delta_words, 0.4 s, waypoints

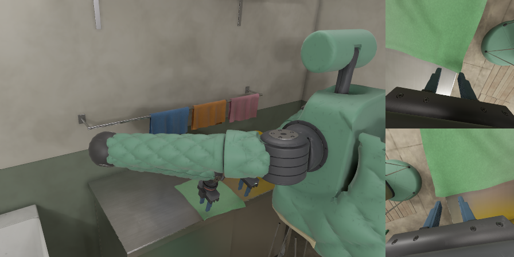R 283 879 1233, -11 98 18, -53 -21 82, 40. L 81 879 1113, -12 98 18, 53 21 -82, 40. Base. Camera 948, 1 40 92, 100 -3 0

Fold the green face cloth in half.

R right 14 down 35 near 33 tipaway 17 tipleft 11 L right 14 down 34 near 30 tipaway 17 tipleft 11 B500500500
